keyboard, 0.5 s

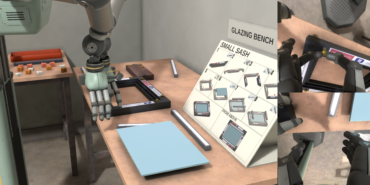R -152 469 1076, 0 100 0, 33 0 -94, 99, tips 0 -59 145, 23 58 147, 0 58 147, -23 58 147. L -143 497 1229, 1 100 1, -58 0 81, 5, tips 0 13 129, 23 -78 145, 0 -10 131, -23 -79 145. Base. Camera 548, 0 35 94, 100 1 0

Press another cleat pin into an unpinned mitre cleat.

L> r1 z3 thumb 0 10 5 middle 0 -14 7
